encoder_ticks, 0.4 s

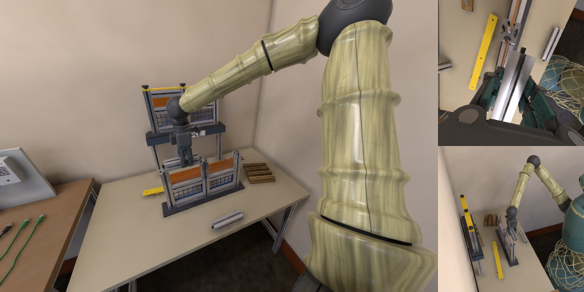R joints 152 29 29 113 136 61 -41, 656 -192 302, 0 0 -100, -99 12 0, 38. Torso joints 555. Base. Head -31 30. Camera 127 -47 679, 74 -45 -50, -51 -86 0
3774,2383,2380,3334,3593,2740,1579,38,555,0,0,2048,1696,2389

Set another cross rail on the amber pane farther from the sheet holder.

3737,2389,2372,3304,3572,2729,1561,27,555,0,0,2048,1696,2389
